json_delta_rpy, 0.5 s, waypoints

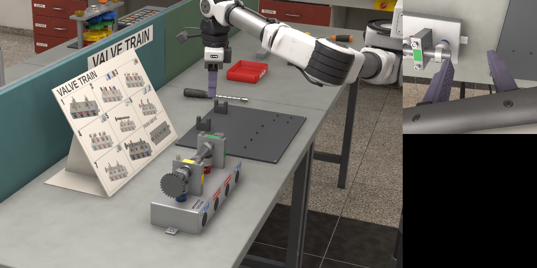R 665 172 1090, 1 -1 -100, 33 -94 1, 46. Base. Camera 146 1756 1671, 30 -87 -39, -94 -34 3

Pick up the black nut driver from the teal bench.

{"arm": {"position": {"x": 0.8, "y": -1.2, "z": 0.1}, "rotation": {"roll": 0.1, "pitch": 0.0, "yaw": 0.0}}, "base": {"forward": 10.1, "left": -55.3, "turn_left": -0.1}}
